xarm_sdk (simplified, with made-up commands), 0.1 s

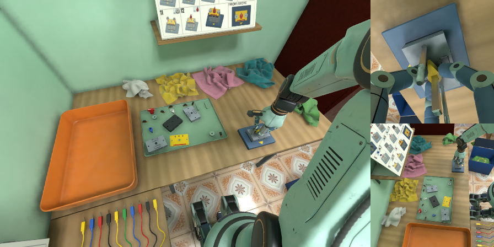R 329 -202 66, 2 0 -100, 71 -71 1, 16, tips 0 -14 146, 15 9 147, -14 7 147. Base. Camera 47 197 633, 55 -10 -83, -18 -98 0
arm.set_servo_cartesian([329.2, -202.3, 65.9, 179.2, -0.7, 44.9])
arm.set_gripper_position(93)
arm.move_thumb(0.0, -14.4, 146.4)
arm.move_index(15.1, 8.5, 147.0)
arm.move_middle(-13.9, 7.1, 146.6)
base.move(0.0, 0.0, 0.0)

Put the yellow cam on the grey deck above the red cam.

arm.set_servo_cartesian([328.9, -202.2, 58.2, 179.0, -0.7, 44.9])
arm.set_gripper_position(2)
arm.move_thumb(0.0, -13.0, 145.5)
arm.move_index(11.7, 6.5, 145.7)
arm.move_middle(-11.3, 7.6, 145.7)
base.move(-0.1, -0.2, 0.0)
